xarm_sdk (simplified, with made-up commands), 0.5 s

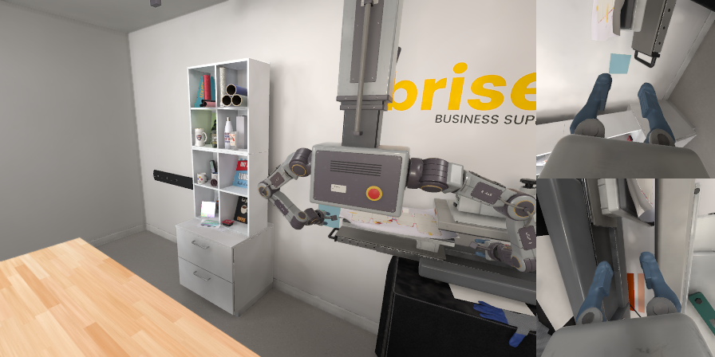R 377 -453 1153, 88 36 -31, 27 16 95, 36. L 344 198 1162, 93 -16 -34, -32 11 -94, 35. Base. Camera -945 -155 1671, 86 46 -22, 48 -88 1
right.set_servo_cartesian([376.6, -452.5, 1152.9, 108.1, 2.6, 113.0])
right.set_gripper_position(421)
left.set_servo_cartesian([344.2, 198.2, 1162.2, -109.8, 3.0, -101.1])
left.set_gripper_position(413)
base.move(0.0, 0.0, 0.0)

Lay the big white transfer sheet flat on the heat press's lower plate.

right.set_servo_cartesian([372.4, -470.4, 1153.7, 108.1, 2.9, 112.7])
left.set_servo_cartesian([340.7, 215.5, 1164.4, -109.6, 3.0, -101.1])
left.set_gripper_position(429)
